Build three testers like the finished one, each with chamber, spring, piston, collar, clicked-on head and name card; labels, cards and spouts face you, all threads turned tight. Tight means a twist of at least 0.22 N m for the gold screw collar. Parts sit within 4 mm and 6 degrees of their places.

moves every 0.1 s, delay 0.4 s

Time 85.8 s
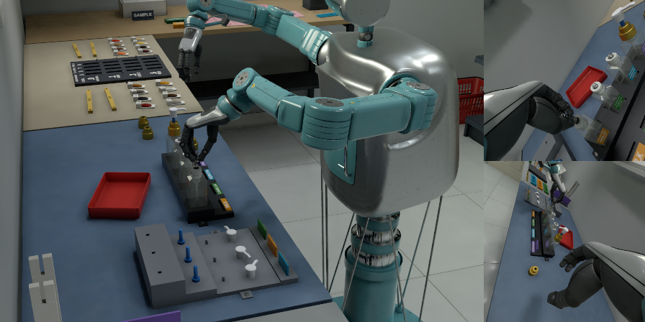C526 R458656731500600500460500408054t515512625i524581626m507581626e527628782 L470669610485598490599514493003t515462624i524445625m506443626e539623550

L501507499
L502509499
L501507500
L499504501
L499502500
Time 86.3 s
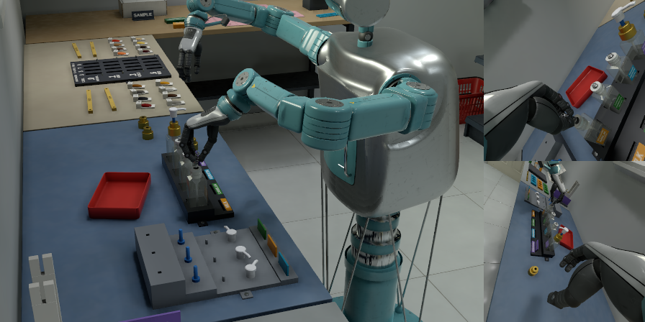C526 R458656731500600500460500408054t515512625i524581626m507581626e527628782 L470670610485598490599514493003t515462624i524445625m506443625e539624550

L500501500
hold
hold
R500502496500499500500t500502500i499499500m500499500 L498502501497500495500t500498499i500501499m500501499
R500506491500498500500t501506499i499497499m499497499 L496503502495500490500t499500500i500501500m500501500
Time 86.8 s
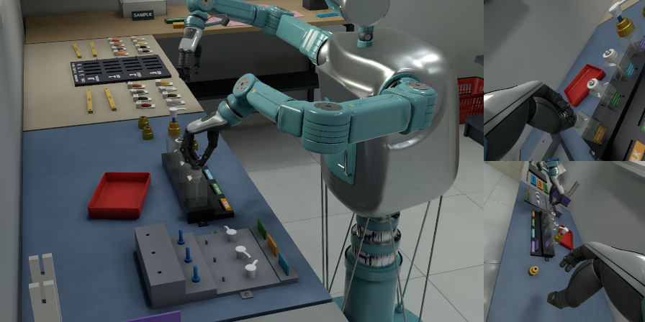C526 R458656731500600500460500408054t515512625i524581626m507581626e527628782 L470673610485598490599514493003t515462624i524445625m506443625e539626549

R500518484500495500500t500503500i500498500m500497500 L495503502496500490500t500501500i500499500m500499500
R500531478500492500500t500503500i500499500m500498500 L497502501498500494500t500502500i500498500m500498500
R500539475500490500500t500507500i500496500m500496500 L499501500499500497500t500502500i500497500m500497500
R500541476500488500500t500501500i500499500m500499500 L500500500t500503500i500496500m500497500
R500542477500487500500i500499500e484499492 L500496500t500508500i501489500m500492500
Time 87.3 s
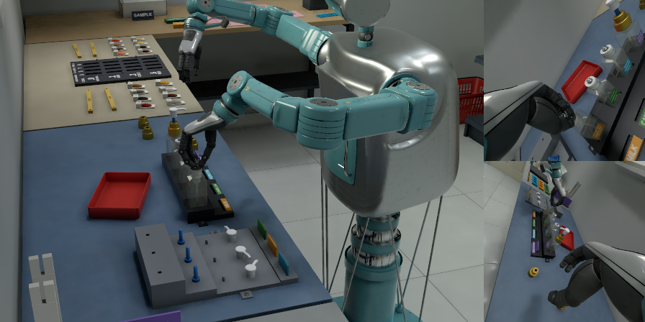C526 R458658728500600500462500407049t515515624i523579625m506580625e526628782 L469674610494599485600505492004t515463624i524445626m506443625e537624552

R500543478499488500500t500497500 L500489499t501513500i500482500m500487500e502490500
R500541480499489500500 L500481497501500500500t501512500i499486500
R501540483500491500500 L500476493503500500500t500508500i499493500
R500530488500494500500 L500472482505500499500i500499500
R500519494500497500500 L499469471508500499500i500501500
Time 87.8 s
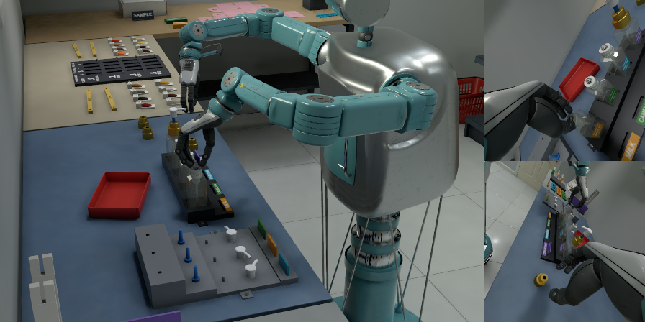C526 R458679716500600501482501402044t515518624i524577625m507577625e520629778 L469673610498599484600501492018t515469624i525436625m506436625e535623554

R500509497 L500471465509499499500
L501479465508499499500
L500491475505500499500
L500501485503500499500
R500500501 L500504494
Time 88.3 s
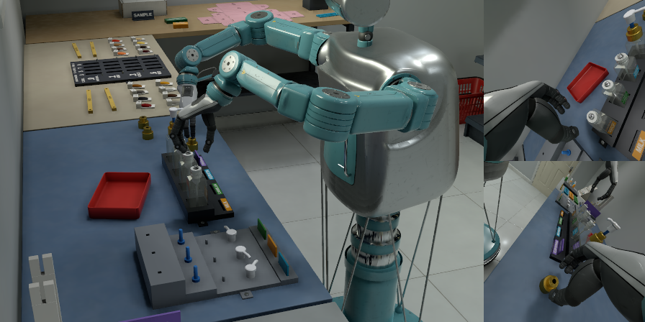C526 R458695709501600500494500400045t515517624i524577625m507577625e513631773 L469659602499600493600501493038t515480624i524426625m506427625e541618549

L500502498500500500500
hold
hold
hold
Lt500503500i499495501m500504498
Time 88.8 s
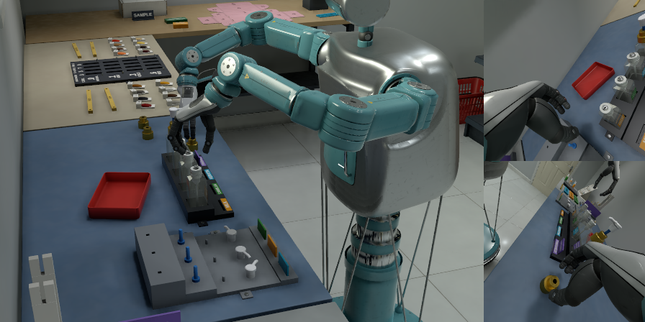C526 R458695709500600500494500400045t515517624i524577625m507577625e513631773 L469656592500600500600500493038t515480624i524427625m506427625e547620542

Lt500513501i497484502m499517487
Lt500524501i495476501m499525471
Lt500527499i494476498m500523459
Lt500519497i494484496m501512469
Lm501503481
hold
Lm500500495
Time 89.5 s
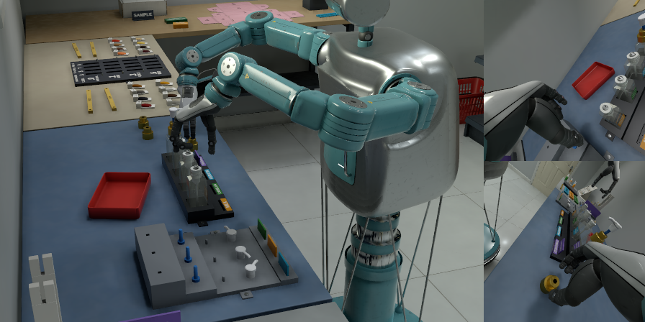C526 R458695709500600500494500400045t515517624i524577625m507577625e513631773 L469656592500600500600500493056t515498626i520405627m505450602e547620542

Lm500500498
hold
hold
hold
hold
hold
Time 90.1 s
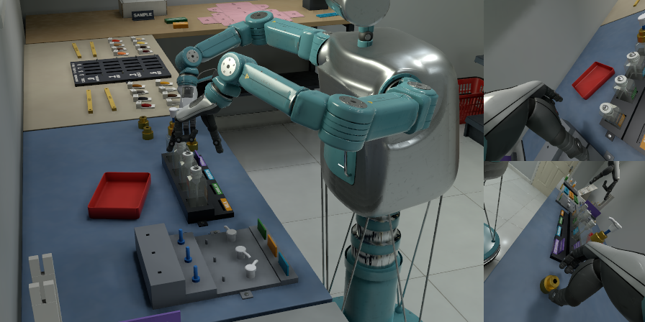C526 R458695709500600500494500400045t515517624i524577625m507577625e513631773 L469656592500600500600500493071t515512623i515395624m506456574e547620542

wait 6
R500505500500499501500 L500499500t500496501i500501500
R500512500 L499498499t500489501i500507501
R500518499500500500500 L499499497500501500500t500484501i500511501
R500521499 L498501494t500487501i500509500
R500519500 L497504492500501500500t500488500i500506499
R500515500 L497506490500502500500t500488500i500508499
R500508500 L497510488500503500500t500489500i500510500
L497512487500503500500t500490500i500511500
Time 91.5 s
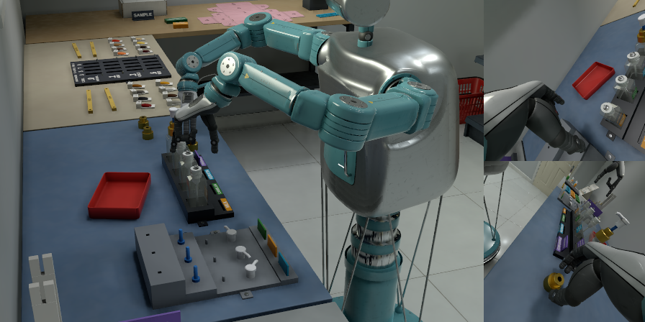C526 R458700709500600500494500400045t515517624i524577625m507577625e512632773 L469656591500600500600500492052t515498624i515407627m506456574e548620542

L496514487500504500500t500491500i500511500e505506495
L496514487500505500500t500492500i500512500e504505496
L496515487500505500500t500491500i500513500
L497515487500505500500
L497515487500505500500t501495499i501506499m500500499
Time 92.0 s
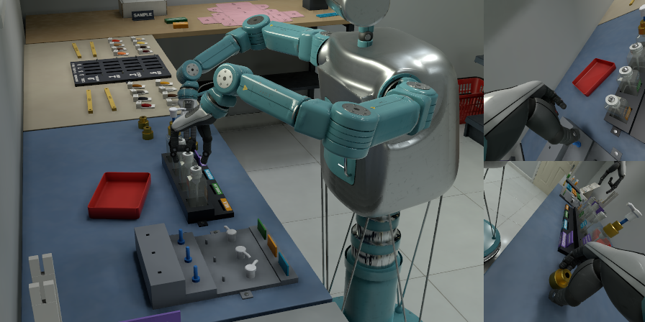C526 R458706709500600500494500400045t515517624i524577625m507577625e511634772 L467660586500600500599500488028t515482625i515421626m506456574e549623540

L497515488500505500500t500498500i500503500m500500499
L496515488500505501500i500502500m500500501
L496516488500505500500t500496499i500505499m500500499
L497516488500505500500t500498500i500501500m500500501
L497516489500505500500t500497499i500503499m500500499
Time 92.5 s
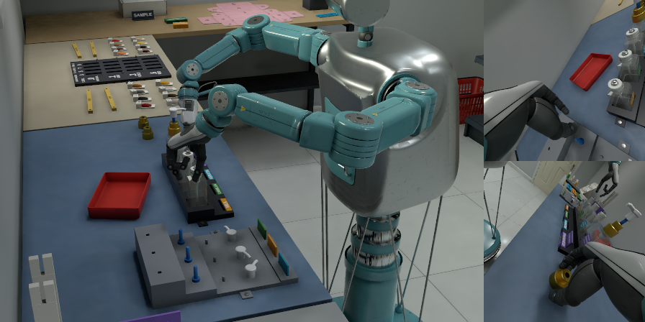C526 R458706709500600500494500400045t515517624i524577625m507577625e511634772 L465668579500600500598500478010t515471624i516436625m506456574e552627538

L497516489500505500500t500496499i500504499m500500497
L496516489500505500500t500499500i500499500m500500501
L497517489500504500500t500501501m500500502
L497517490500504500500m500500502
L498515491500503500500
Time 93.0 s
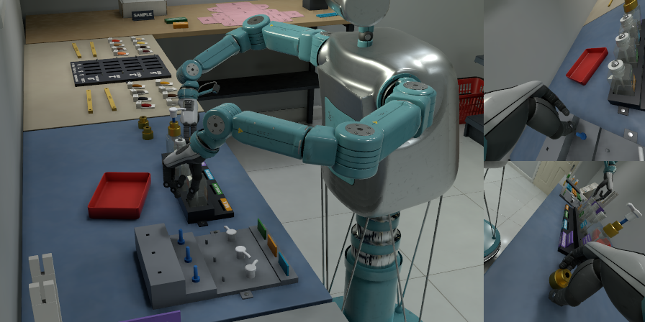C526 R458705709500600500494500400045t515517624i524577625m507577625e511634772 L464677573500600500595500469005t515468624i516440625m506457573e553632537

L498513493500503500500
L499512495500502500500
L499511497
L499509499
L500508500500501500500
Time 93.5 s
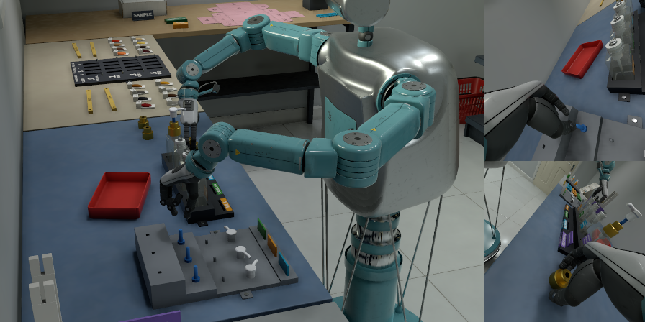C526 R458705709500600500494500400045t515517624i524577625m507577625e511634772 L462685567500600500593500462006t515469625i516438625m506457574e553637537

L500507500e500500500
L500507500
L500507500
L500508500
L500508500
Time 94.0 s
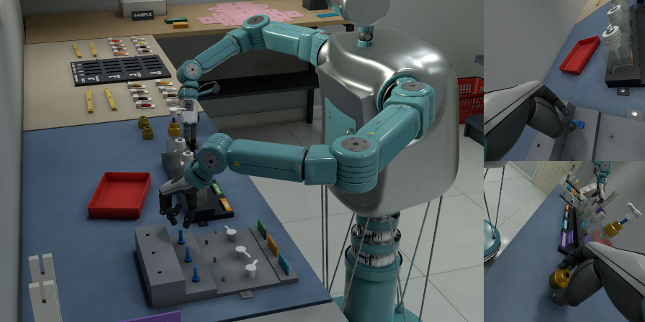C526 R458706709500600500494500400045t515517624i524577625m507577625e511634772 L462690566500600500592500460006t515469625i516438625m506457574e552640537

L500507500
L500505500
L500503500
hold
hold
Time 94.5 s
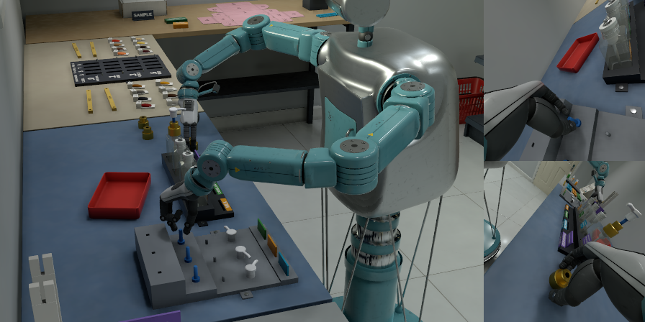C526 R458705709500600500494500400045t515517624i524577625m507577625e511634772 L462694566500600500592500460006t515469625i516438625m506457574e552641537

hold
L500500500t500494500i500504501
hold
Lt500494500i500506500
Lt500494500i501508500
L500500501t500499499i501505499
Lt500495498i501506498m500500499
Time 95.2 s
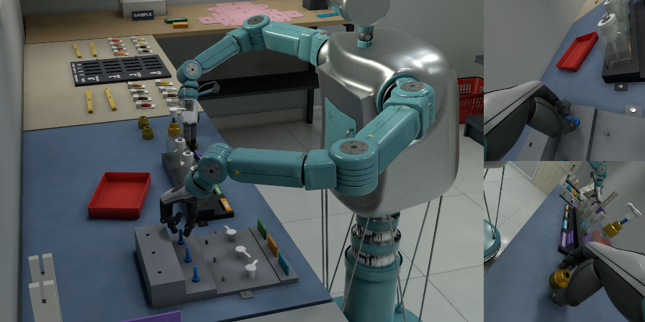C526 R458705709500600500494500400045t515517624i524577625m507577625e511634772 L462695566500600500592500460005t515467625i516439626m506457574e552642537

L500498500t501493497m500500497
L500492500t501491498i501506498
L500484501t501493498m500500497
L500478502i501507498m500500497
L499474511
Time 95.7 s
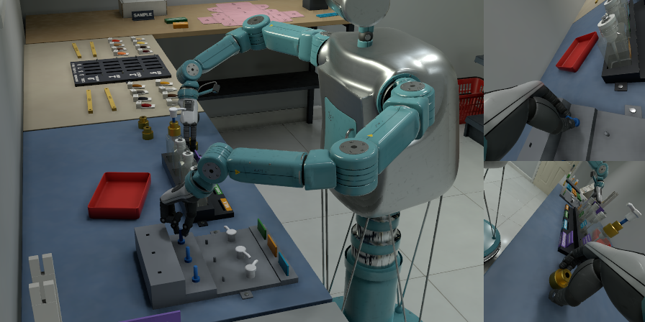C526 R458706709500600500494500400045t515517624i524577625m507577625e511634772 L462695566500600500592500460000t515464625i516444626m506457574e552642538

L498471528m500500497
L497472541e487483509
L496474547e483482513
L496477549
L496479550
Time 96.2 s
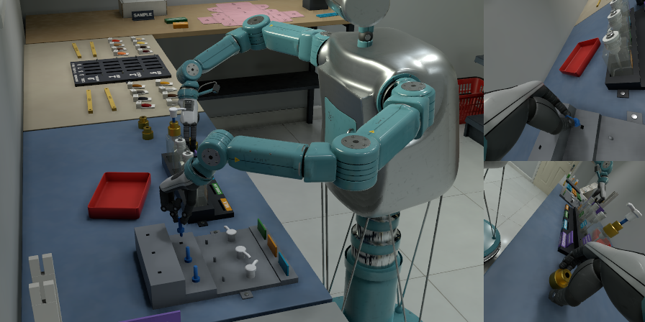C526 R458705709500600500494500400045t515517624i524577625m507577625e511634772 L462687568500600500592500460000t515462624i516444626m506456569e552638537

L496480550
L496481551
L497482551e479485526
Re499497499 L497483551e479485529
L496484551e480486532
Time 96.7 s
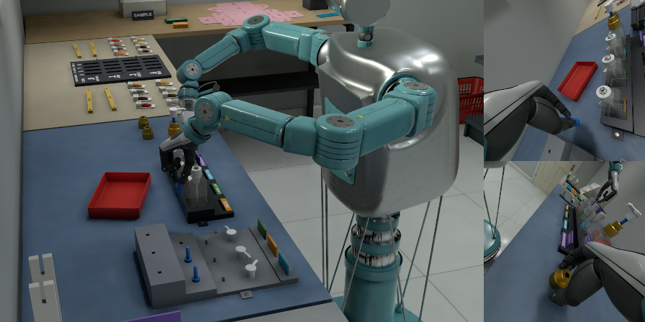C526 R458705709500600500494500400045t515517624i524577625m507577625e511634772 L460673592500600500592500460000t515463625i516444626m506456567e543630545

L496484552
L496486552
L496488553
L496491552
R500500500 L496495551e488492543
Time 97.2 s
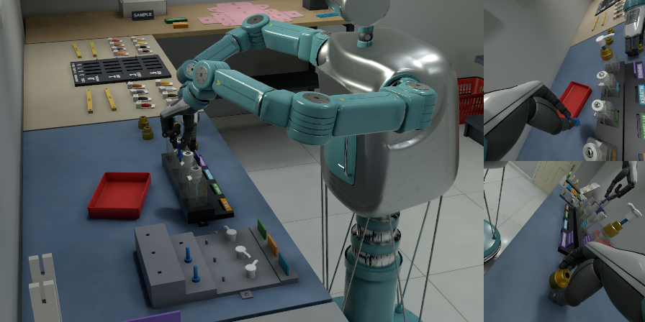C526 R458705709500600500494500400045t515517624i524577625m507577625e511634772 L458664620501600500592500460000t515463625i516444626m506456567e532623559

L497503540
L499511522
L500512507
L500507500
hold
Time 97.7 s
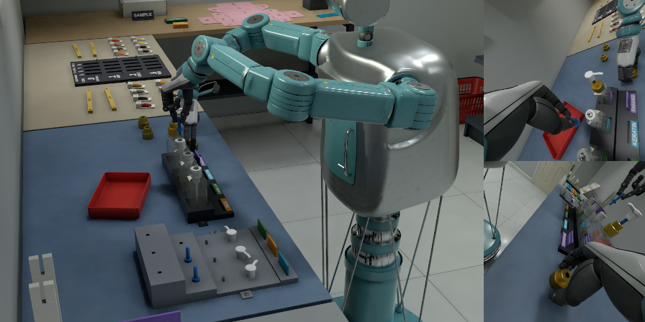C526 R458706709500600500494500400045t515517624i524577625m507577625e511634772 L456658647501600500592499460000t515463625i516444626m506456567e523618581

hold
L500501498502500503500
L500503497503500505500
L500505498502500504500
L500507499
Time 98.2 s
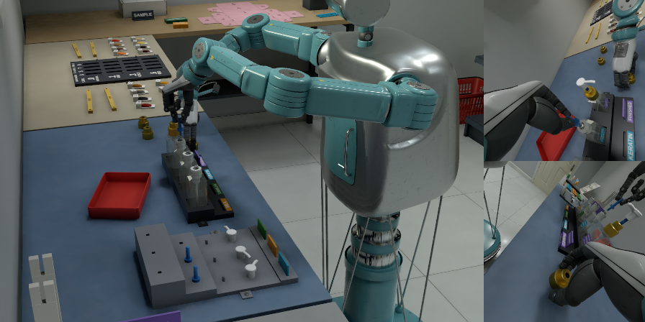C526 R458706709500600500494500400045t515517624i524577625m507577625e511634772 L455662653500600500592500460000t515463625i516444626m506456567e522620585

L500510501
L500511500
L500508500
hold
hold
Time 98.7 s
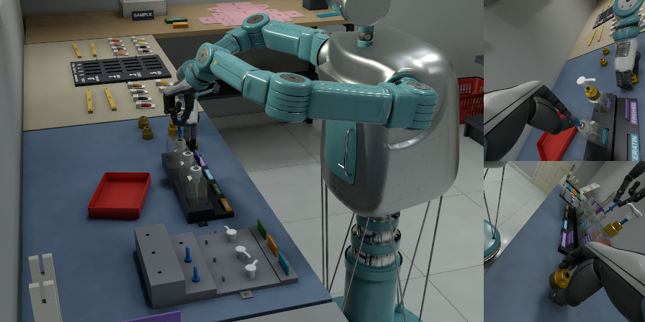C526 R458706709500600500494500400045t515517624i524577625m507577625e511634772 L455664652495600503592506460000t515463625i516444626m506456567e522622582

hold
hold
hold
hold
hold
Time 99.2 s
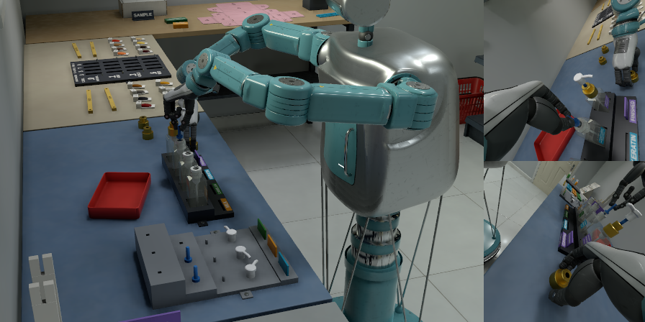C526 R458706709500600500494500400045t515517624i524577625m507577625e511634772 L455667652495600503592506461000t515463624i516444626m506456567e522623582

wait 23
Rt500503500i500497500m500497500 L500500500t501496499i501505499m500500499
R500501499t500505500i500495500m500495500 L500499500t500499500i500501500
Ri500495500m500495500 Lt500501500i500499500m500500501
Rt500504500i500495500m500495500 Lt500501500m500500501
Rt500504500i500495500m500495500 Lt500502500i500498500
Rt500504500i500495500m500495500 L500499500t500502500i500497500
Rt500499500i500498500m500495500 L500493500t500505499i499494499m500500501
Rt500505499i500497499m500498499 L500487498t500504499i499496499m500501503
Rt501518496i499492498m499494497 L501486489t500502500m500501504
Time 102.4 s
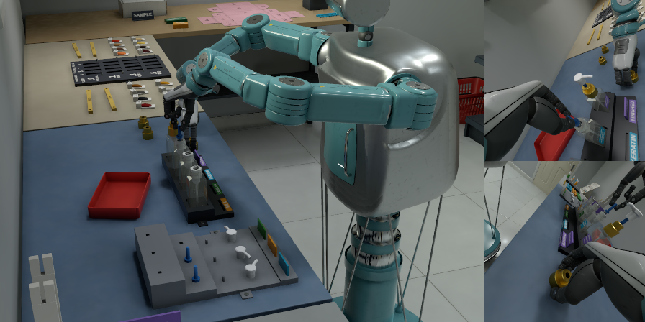C526 R458706709500600500494500400035t515521624i524571625m507572625e511634772 L455667652495600503592505460000t515464625i516442626m506456568e522623582

R500498500t502524493i499490497m499492496 L503490478
R501492498t502522494m500491497 L504498464m500500502e510496470
R503483494500499500500i499489497m500490497 L505505453500500499500m500500502
R508471484 L506509448
R513462474500498500500 L506510449m500499502
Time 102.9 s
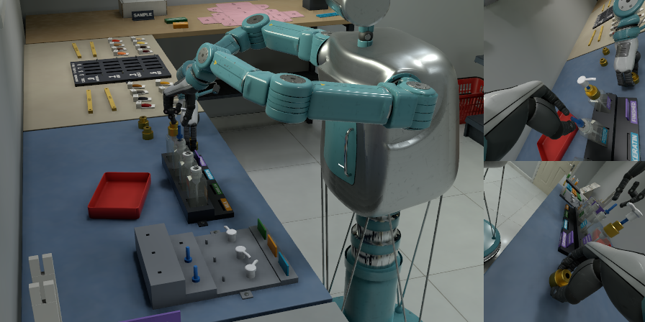C526 R458706709500600500494500400029t515523624i524568625m506568625e511634772 L455663651495600503592506460006t515469624i515438625m507457571e523621580

R515459468500497500500 L506511449499500499500
R514459465500497500500 L505512449
R513460464500497500500e489481487 L505514449499500499500e522506470
R512460462500496500500 L506514450e522505473
R510461461500496499500 L506513450499500499500e522509475
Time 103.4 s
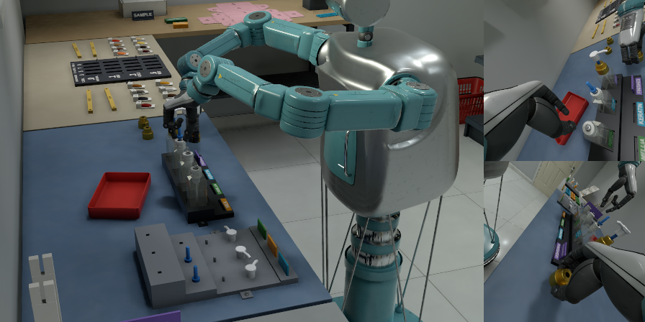C526 R462694702500600500496500400028t515525624i524568625m506567625e512631772 L458665627496600503592505461006t515469625i515437625m507457574e530623561

R508462460500496499500 L506514450i500501500e522512477
R503463458499496500500 L505514449500500498500e521510480
R499464457499496500500 L505514450e520509483
R491470456500497500500 L505516450499500499500e520509485
R481476457500497500500 L505516450
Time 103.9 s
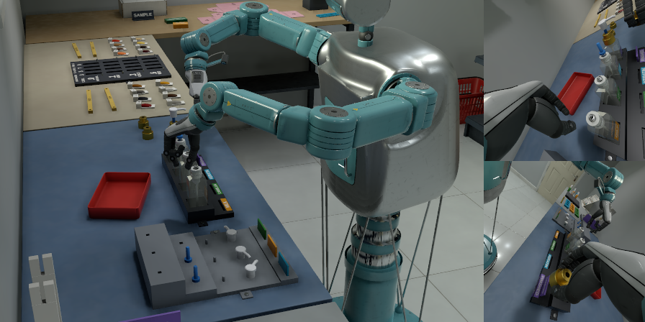C526 R468673683500600501502501400028t515525624i524568625m506567625e505621765 L461672600497600501592503460007t515469625i515437625m507456574e542628546

R470490464500497500500t502523493i498488497 L506517450
R465503473499497500500t503526492i498486496m500488495 L506517451499500499500
R476513486t503529491i497485496m499487495 L505518453
R490517496t503530489i497484495m499486494 L504519456
R499512500500500501500t503527491i498485496m499488495 L504519468
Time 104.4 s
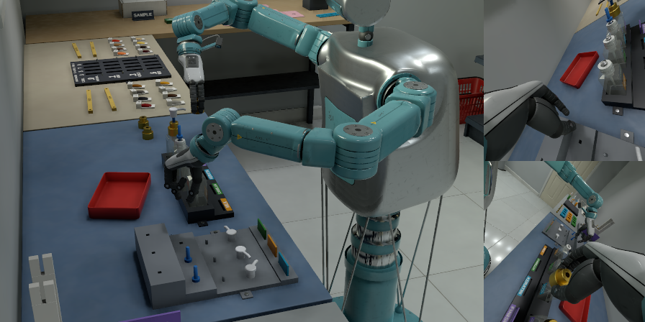C526 R465656660500600501509501400028t515525624i524568625m506567625e495611746 L464680573499600501592501460006t515469625i515438625m507456574e553633536

R500505501t502521494i499488497m500491497 L503519481
L501518492
L500515498e500502500
Re501495500 L500508501
hold
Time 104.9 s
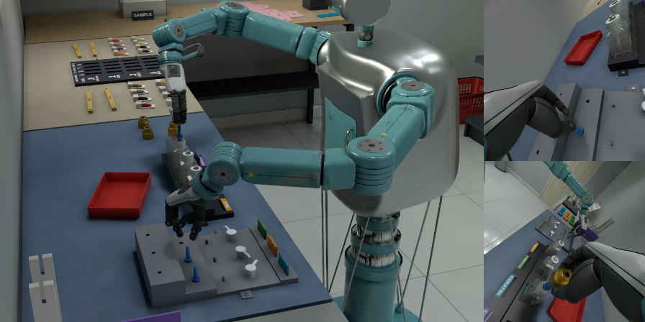C526 R455660653500600500512500401027t515525624i524568625m506567625e490615735 L467689550500600500592500460006t515469625i515438625m507456574e559639533

hold
hold
R498501499500500498500 L499500500
R497503498500500497500
R497510499
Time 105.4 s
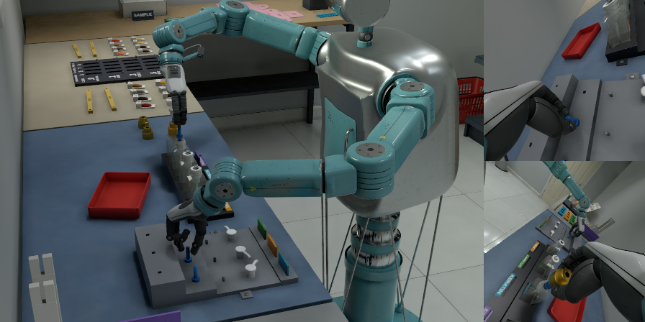C526 R455661653500600500512500401028t515525624i524568625m506567625e490614735 L467695548500600500592500460006t515469625i515438625m507456574e559641533

R499516500
R500519500
R500518500
R500514500
R500510501
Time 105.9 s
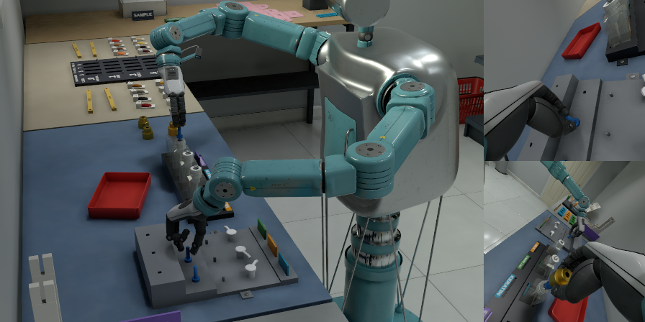C526 R455662652502600500512500401028t515525624i524568625m506567625e489616734 L467695548500600500592500460006t515469625i515438625m507456574e559641533

R501507501
R501506501
R501506500
R500506500
R500505500
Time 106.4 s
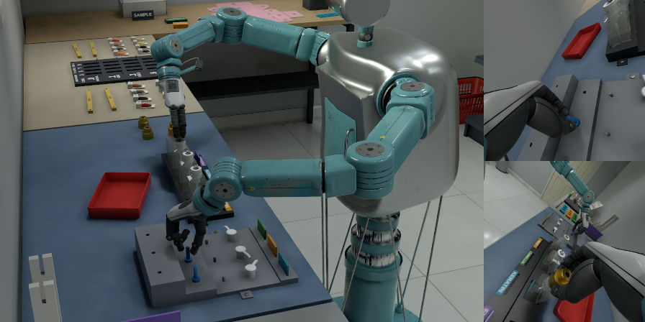C526 R455671653502600500512500401028t515525624i524568625m506567625e488620734 L467695548500600500592500460006t515469625i515438625m507456574e559641533

R500505500
R500505500
R500505500
R500503500
hold
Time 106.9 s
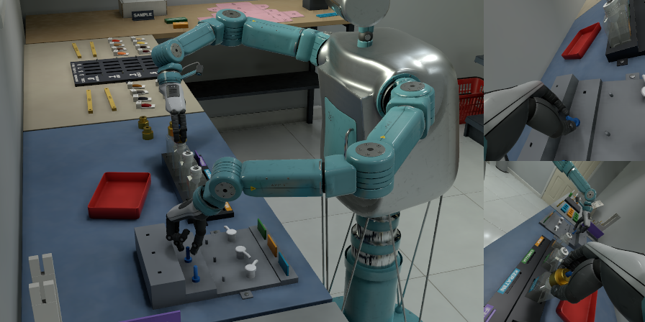C526 R455674653502600500512500401028t515525624i524568625m506567625e488621735 L467695548500600500592500460006t515469625i515438625m507456574e559641533

R500500500
hold
hold
R500501500
R500503500
R500503500
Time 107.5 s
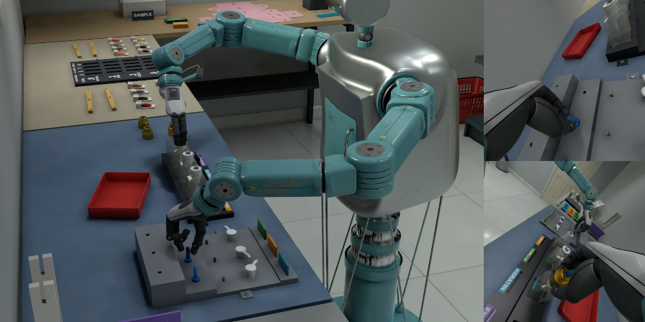C526 R455676653502600500512500401028t515525624i524568625m506567625e488622735 L467695548500600500592500460006t515469625i515438625m507456574e559641533

R500502500500503500500
R500502500500518500500e505486509
R500502500500534500500
R500502501500539500500t501524493i498486496m500489496
R500501501500537500500t502527491i497485495m500488495
R500501500500534500500t502530490i497483495m500486495
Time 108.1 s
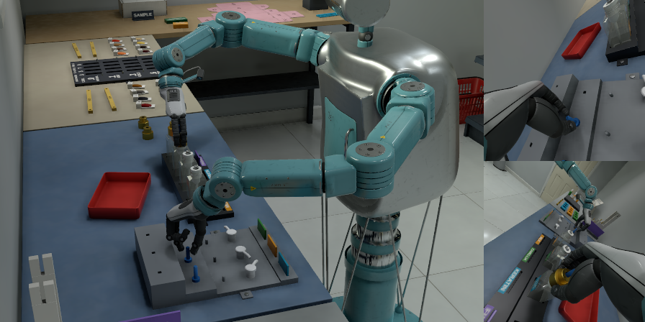C526 R455677653502600500507500400028t515525624i524568625m506567625e488623735 L467695548500600500592500460006t515469625i515438625m507456574e559641533

R501502500500532500500t503528490i498484495m500487495e508471490
R501502501500533500500t502522493i499487496m500490496e503487493
R500501500500534500500t503525492i498486496m499489496e497503495
R500501500500537500500t504529490i497484495m499486495
R500501500500544500500t505530490
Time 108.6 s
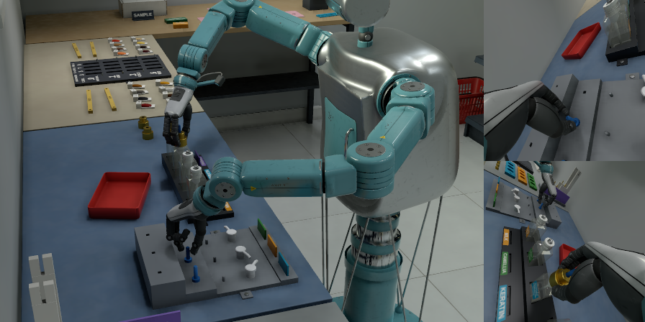C526 R455677653502600499445500416027t514525624i523568625m507567625e493607738 L467695548500600500592500460006t515469625i515438625m507456574e559641533

R500501499500551500500
R500501499500554500500
R500501499500554500500e498495450
R500501499500553500500
R500500499500553501500
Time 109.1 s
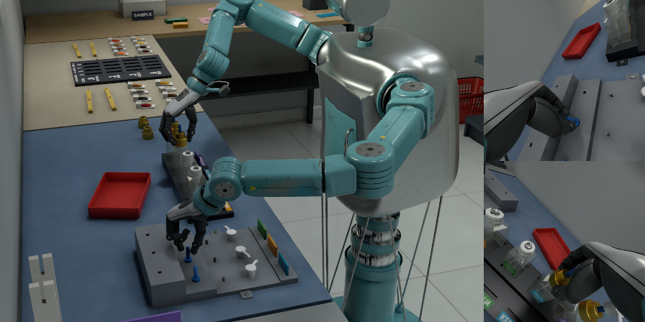C526 R455677653501600498404500472027t514525624i523567625m507567625e493603731 L467695548500600500592500460006t515469625i515438625m507456574e559641533

R501501499500554500500e497519458
R501501499500554500500
R501501499501553500500e503519460
R501500499501546500500
R501500499500527500500
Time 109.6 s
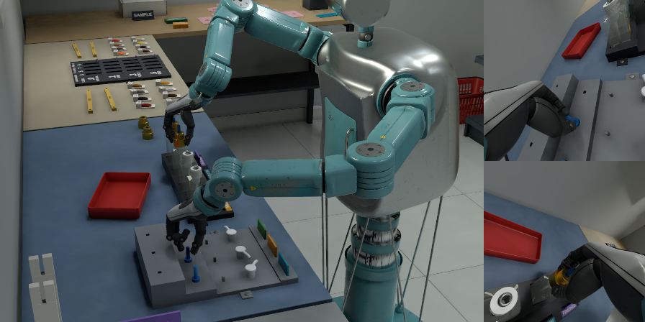C526 R455677653498600498423499563027t514525624i523567625m507567625e491603707 L467695548500600500592500460006t515469625i515438625m507456574e559641533

hold
R500500500t504526492i498486496m499489496
Rt504521494i499489497m499491497
Rt503514496i499492498m499494498
R499501500t500504500i500498500m500498500
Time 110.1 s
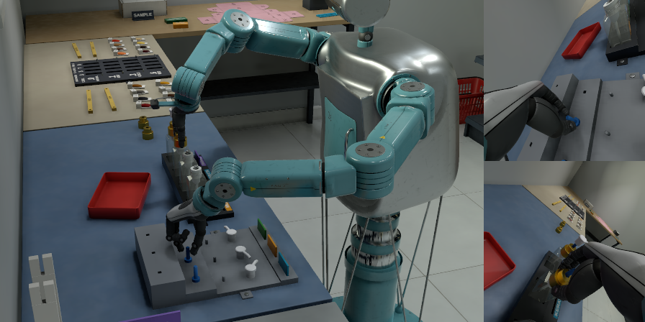C526 R455677653497600500485499599027t514525624i523567625m507567625e492612690 L467695548500600500592500460006t515469625i515438625m507456574e559641533

Rt499500500i500501500m501501500
Rt499499500i500501500
Rt500499500i500502500m500502500
Rt500498500i499502500m500502500
R500501500500494500500t500494500i499507500m500507500
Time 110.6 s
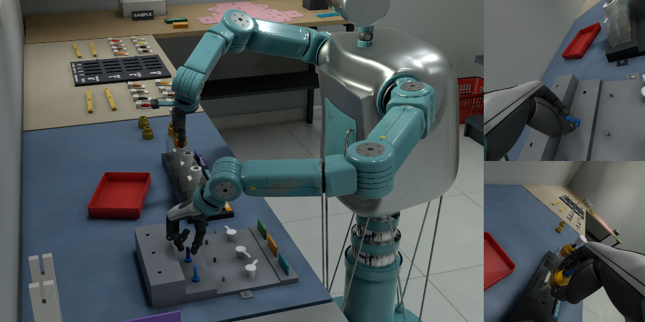C526 R455677653497600500485499599030t515523625i524568625m506567625e492613690 L467695548500600500592500460006t515469625i515438625m507456574e559641533

R500500500500475500500t500495500i500506500
R500498501500457499500t501497500i501503500e498480528
R500499501500449499500t501500500m499501500
R500499501500448500500
R500501501500448500500e499489544
